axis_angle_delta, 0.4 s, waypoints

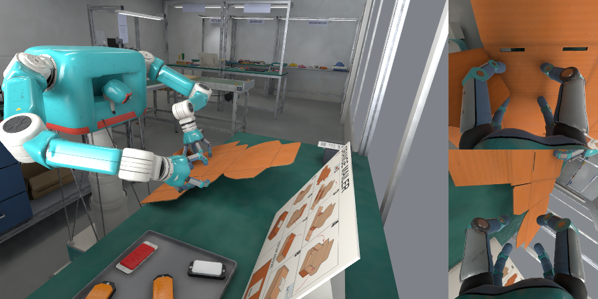R 615 -227 120, 28 86 -43, 37 32 87, 61, tips 0 -37 123, 37 0 123, 0 37 123, -37 0 123. L 465 78 18, 38 -1 -92, 66 70 26, 76, tips 0 44 123, 45 0 123, 0 -45 123, -46 0 123. Base. Camera 933 -836 475, -34 86 -37, 92 39 5

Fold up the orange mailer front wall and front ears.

right position: 1.0 1.4 -4.8; rotation: 0.61 0.51 -0.61 9.5; gripper: 6.2; thumb: 0.0 0.0 0.0; index: 0.0 0.0 0.0; middle: 0.0 0.1 0.0; ring: 0.0 0.0 0.0
left position: 0.4 0.2 -1.2; rotation: -0.80 -0.25 0.54 0.9; gripper: 7.6; thumb: 0.0 0.1 0.0; index: -0.3 0.0 0.1; middle: 0.0 0.1 0.0; ring: 0.6 0.0 0.0
base: 0.0 0.0 0.0
